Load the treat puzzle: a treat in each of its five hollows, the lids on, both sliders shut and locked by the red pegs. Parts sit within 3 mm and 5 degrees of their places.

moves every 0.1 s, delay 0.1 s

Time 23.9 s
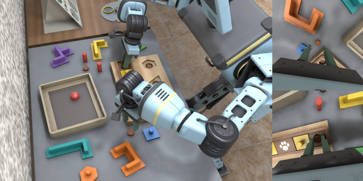C549 R485751506475597494476500597024e488699585 L492747421500600499430501572044e556702380

R500504500
R500502500500500500506
hold
hold
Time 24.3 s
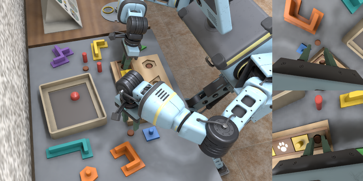C549 R484752506475597494476500597030e488700585 L492747421500600499430501572044e556702380

hold
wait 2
L499510499
L499520499501500501493
L499524499
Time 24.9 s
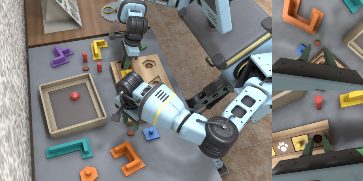C549 R485752506475597494476500597030e488700585 L492750421500600500430500572044e556703380

L499522499
L500518500
L500512500
L500507500
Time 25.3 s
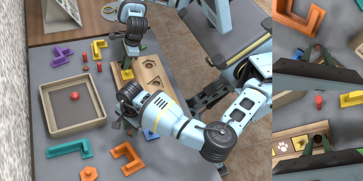C549 R484752506475597494476500597030e488700585 L492758421500600500430500572037e557708379

L500503500
hold
L500500500500501500485
hold
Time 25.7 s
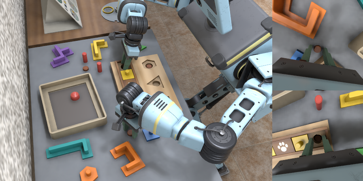C549 R484752506475597494476500597030e488700585 L492760421500600500430500572037e557709379

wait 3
L500500500500500500497
hold
hold
R500495500 L500492500
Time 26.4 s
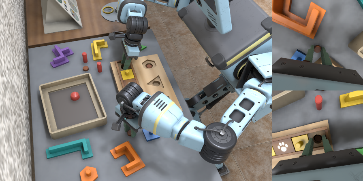C549 R484752506475597494476500597030e488700585 L492760421500600500431500572024e557709379

R499489500500501500500 L502482502500502500500
R493483501499506499500 L510473510500506500500e502485500
R486482501499512497514 L519470518500511500500e503481500
R478485502499515496500 L525473525500513500500
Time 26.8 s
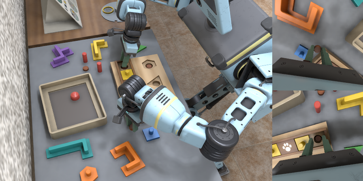C549 R482747506476597494482501598030e488698585 L495751424500600500436499576024e557705379

R474490502499516496500e501493498 L529481529500512500500
R473493502499517496500e500496497 L531487531500512499500
R473494502499517496500e499498494 L533491532500513499500
R473497502499516496500 L533495533500513500500
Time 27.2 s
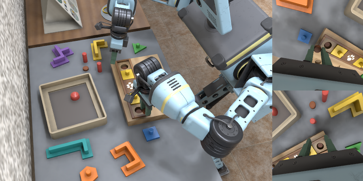C549 R471742507482598498507503600044e488696584 L508743436500600500452500587024e558700379

R472499502499516496500 L533500533500512500500
R472499502499517496500 L531506532500512499500
R472500501499517496500 L528511528500511499500
R472503501499517496500 L519513518500508499500
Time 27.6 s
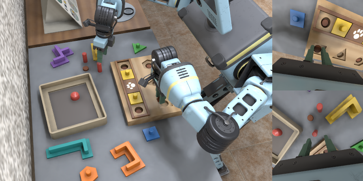C549 R459741507488599501532503595044e488696581 L522744450500600500469500595024e556699381

R473505501499516496500 L509513509500505500500
R473506501499516497500 L502509503501503500500
R474509501499517497500
R478514501499516496500 L500500500
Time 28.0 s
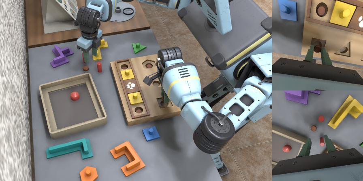C549 R447744508494600501555502583044e486698575 L525748454500600500476500597024e553701383

R483517501499515497500
R490516501499511498500
R496512500499507499500
hold
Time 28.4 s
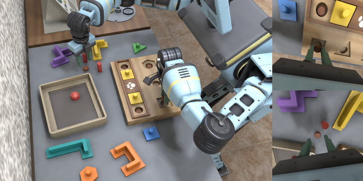C549 R441750508500600500570500571044e485702571 L526748454500600500476500597024e553701382

R500501500500501500500
hold
hold
L499505499
L499510499
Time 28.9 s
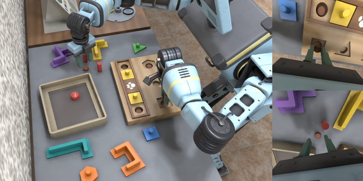C549 R441751508500600500572500569044e485703571 L526748454500600500476500597024e553701382

L499512500
L499512500
L500510500e500503500
L500507500
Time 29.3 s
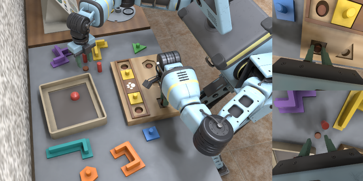C549 R441751508500600500572500570044e485703571 L525753454500600500476500597024e553704382

L500504500
R500501500 L500503500500500500506
hold
hold
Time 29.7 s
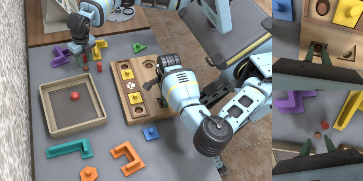C549 R441751508500600500572500570044e485703571 L525755454500600500476500597024e553705382

hold
hold
hold
hold
